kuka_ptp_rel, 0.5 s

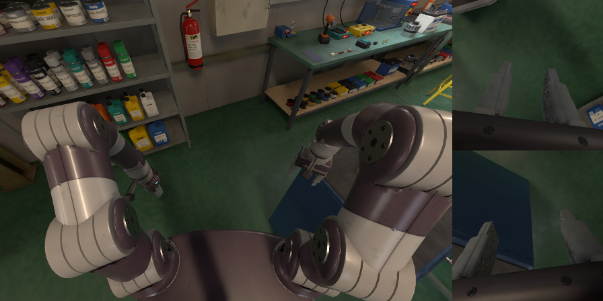R joints 18 -5 25 117 0 42 9, 326 -276 1055, 0 0 -100, 46 89 0, 74. L joints 22 8 39 113 0 20 -46, 325 296 936, 0 0 -100, 42 91 0, 38. Torso joints 738. Base. Head 0 52. Camera 14 1 1607, 62 0 -79, 0 -100 0

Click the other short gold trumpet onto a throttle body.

R: PTP_REL {A1 0.07, A2 -0.11, A3 0.01, A4 0.11, A5 0.02, A6 -0.02, A7 -0.08}
L: PTP_REL {A1 0.02, A2 -0.12, A3 0.02, A4 0.12, A5 0.01, A6 -0.06, A7 -0.03}
SET_base({forward 150.8, left 54.7, turn_left -9.67})
